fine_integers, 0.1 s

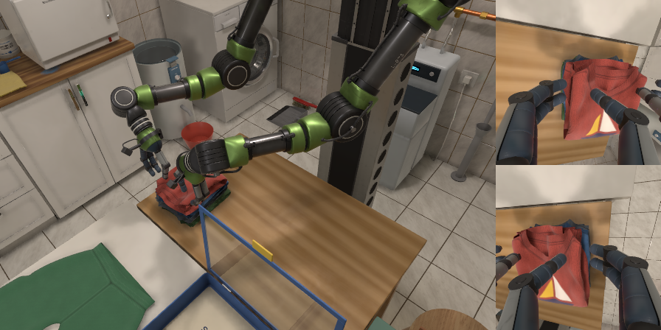R 597 -287 119, 8 21 -97, 5 -98 -20, 34, tips 0 -26 146, 12 25 147, -12 25 147. L 592 -146 119, 7 -20 -98, 2 -98 20, 34, tips 0 26 145, 12 -25 147, -12 -25 146. Base. Camera 955 486 909, -49 -52 -70, -68 73 -5
59682,-28719,11913,-29300,-561,-1253,3400,0,-2615,14571,1151,2498,14682,-1152,2492,14672,59188,-14567,11917,29342,348,1075,3438,0,2628,14544,1152,-2503,14670,-1152,-2537,14649,0,0,0

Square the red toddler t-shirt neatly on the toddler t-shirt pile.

59704,-28117,12163,-29443,-563,-1166,2472,0,-2111,14471,1151,2046,14632,-1151,2090,14622,59259,-15014,11804,29510,345,1050,2564,0,2178,14494,1152,-2053,14620,-1152,-2187,14599,-1,0,1
